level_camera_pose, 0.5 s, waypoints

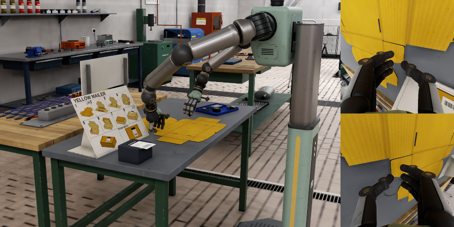R 120 619 2496, -36 84 -40, -35 -52 -78, 15, tips 0 -17 145, 23 15 147, 0 15 147, -23 16 147. L -73 616 2145, 15 84 52, -47 52 -71, 15, tips 0 17 144, 23 -16 147, 0 -16 146, -23 -17 146. Base. Camera 661, 0 24 97, 100 0 0
R530655874464584460465448422015t500500500i500500500m500500500r500500500 L482654786515584552453552429015t500500500i500500500m500500500r500500500 B500500500

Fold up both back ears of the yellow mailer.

R529660872464584459465447423015t500499500 L483660788515584552453552429016t500501500i500500501m500500501r500501500
